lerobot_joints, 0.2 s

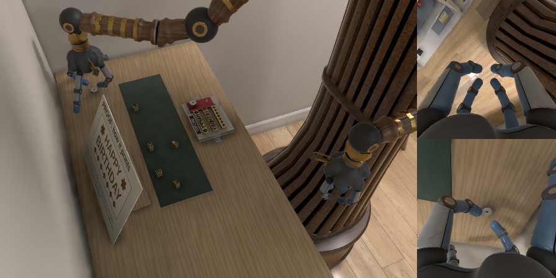R joints 6 43 31 56 -21 -95 5, 772 -501 853, 0 0 -100, 81 -59 0, 33, tips 0 -26 163, 145 0 158, 0 26 162, -146 0 158. L joints -5 -50 1 137 1 -87 94, 177 240 777, 0 0 -100, -1 -100 0, 34, tips 0 27 179, 27 0 179, 0 -27 178, -27 0 179. Torso joints 466. Base. Camera 826 638 1844, -27 -57 -78, -91 42 0
{"right_j1.pos": 6.1, "right_j2.pos": 43.2, "right_j3.pos": 30.7, "right_j4.pos": 56.0, "right_j5.pos": -20.7, "right_j6.pos": -94.7, "right_j7.pos": 4.9, "right_grip.pos": 17, "right_thumb_x.pos": 0.0, "right_thumb_y.pos": -26.3, "right_thumb_z.pos": 162.8, "right_index_x.pos": 145.3, "right_index_y.pos": 0.2, "right_index_z.pos": 158.0, "right_middle_x.pos": 0.2, "right_middle_y.pos": 26.0, "right_middle_z.pos": 162.5, "right_ring_x.pos": -145.7, "right_ring_y.pos": -0.2, "right_ring_z.pos": 157.9, "left_j1.pos": -4.9, "left_j2.pos": -50.0, "left_j3.pos": 1.3, "left_j4.pos": 136.8, "left_j5.pos": 1.1, "left_j6.pos": -86.5, "left_j7.pos": 93.6, "left_grip.pos": 17, "left_thumb_x.pos": 0.0, "left_thumb_y.pos": 26.9, "left_thumb_z.pos": 178.8, "left_index_x.pos": 26.5, "left_index_y.pos": 0.0, "left_index_z.pos": 178.6, "left_middle_x.pos": 0.0, "left_middle_y.pos": -26.6, "left_middle_z.pos": 178.5, "left_ring_x.pos": -27.1, "left_ring_y.pos": 0.1, "left_ring_z.pos": 179.3, "t1.pos": 466.3, "forward.pos": 0.0, "left.pos": 0.0, "turn_left.pos": 0.0}

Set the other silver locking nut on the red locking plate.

{"right_j1.pos": 6.0, "right_j2.pos": 43.2, "right_j3.pos": 30.5, "right_j4.pos": 56.7, "right_j5.pos": -20.5, "right_j6.pos": -95.4, "right_j7.pos": 4.9, "right_grip.pos": 17, "right_thumb_x.pos": 0.0, "right_thumb_y.pos": -26.2, "right_thumb_z.pos": 162.8, "right_index_x.pos": 145.7, "right_index_y.pos": 0.2, "right_index_z.pos": 158.5, "right_middle_x.pos": 0.2, "right_middle_y.pos": 26.4, "right_middle_z.pos": 162.0, "right_ring_x.pos": -144.8, "right_ring_y.pos": -0.2, "right_ring_z.pos": 158.2, "left_j1.pos": -5.1, "left_j2.pos": -50.1, "left_j3.pos": 1.4, "left_j4.pos": 137.5, "left_j5.pos": 1.1, "left_j6.pos": -87.1, "left_j7.pos": 93.7, "left_grip.pos": 18, "left_thumb_x.pos": 0.0, "left_thumb_y.pos": 27.1, "left_thumb_z.pos": 178.6, "left_index_x.pos": 26.7, "left_index_y.pos": 0.0, "left_index_z.pos": 178.6, "left_middle_x.pos": 0.0, "left_middle_y.pos": -27.3, "left_middle_z.pos": 178.8, "left_ring_x.pos": -27.4, "left_ring_y.pos": 0.0, "left_ring_z.pos": 178.8, "t1.pos": 458.5, "forward.pos": 0.1, "left.pos": 0.1, "turn_left.pos": 0.0}
